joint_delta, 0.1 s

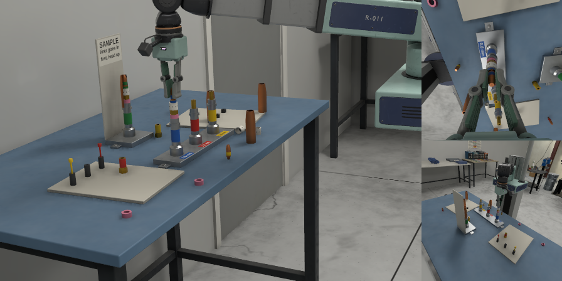R joints -33 99 108 109 0 -99 129, 609 367 1017, 0 0 -100, 100 -10 0, 11. Torso joints 651. Camera -205 1782 1388, 43 -85 -29, -90 -44 -5

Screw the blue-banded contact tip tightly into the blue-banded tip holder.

R500501500500500499845489
